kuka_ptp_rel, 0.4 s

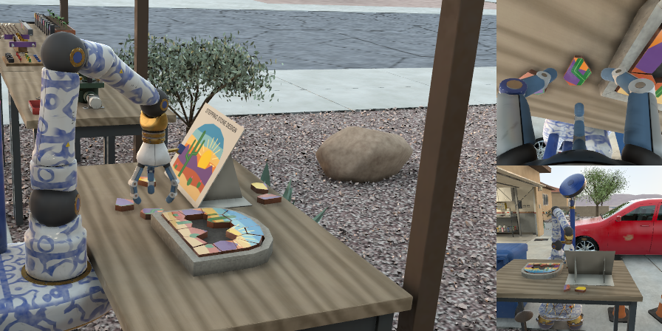R joints -64 -2 -35 125 -2 57 132, 338 153 63, 0 -1 -100, -19 -98 1, 76, tips 0 -46 146, 40 23 147, -40 23 147. Torso joints 415. Base. Camera -183 -1535 709, 41 86 -30, 91 -41 6

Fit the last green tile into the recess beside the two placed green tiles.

PTP_REL {A1 0.08, A2 0.62, A3 0.00, A4 0.58, A5 0.40, A6 -1.08, A7 -0.30}
GRIP(69.4)
SET_thumb({thumb_x 0.0, thumb_y 5.2, thumb_z 0.0})
SET_index({index_x -4.4, index_y -3.1, index_z 0.0})
SET_middle({middle_x 4.0, middle_y -3.3, middle_z 0.0})
